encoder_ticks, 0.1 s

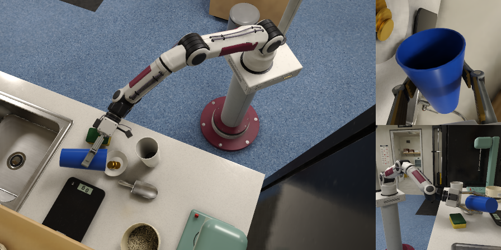R joints 85 66 53 115 38 -63, 251 -896 96, 63 -76 -16, 43 17 89, 79. Camera 632 -640 1064, -35 15 -92, 39 92 0
3017,2799,2656,3357,2483,1331,79

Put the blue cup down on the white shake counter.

3016,2801,2648,3355,2482,1319,69
